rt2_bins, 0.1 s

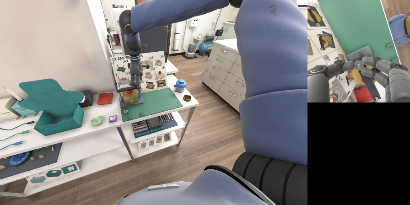R 736 -89 137, 0 0 -100, -90 45 0, 16, tips 0 -22 158, 15 17 160, -15 17 160. Camera 136 -27 558, 68 -20 -71, -28 -96 0

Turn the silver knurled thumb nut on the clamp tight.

0 128 128 128 128 128 89 253 128 128 128 128 128 128 128 128 128
